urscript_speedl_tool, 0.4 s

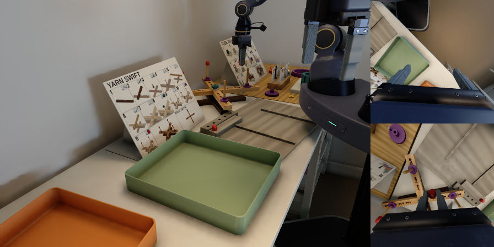R 248 318 1331, 0 100 -1, 7 -1 -100, 20. L 250 136 525, 0 100 0, 16 0 -99, 110. Base. Camera 540, -1 42 91, 100 3 0

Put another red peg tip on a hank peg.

speedl(in_tool([0.078, -0.145, 0.047, 0.00, 0.00, 0.00]), a=5) # right
rq_move(255) # right
speedl(in_tool([-0.001, -0.002, 0.000, 0.00, 0.00, 0.00]), a=5) # left
rq_move(0) # left
set_base([0.000, 0.000, 0.000])
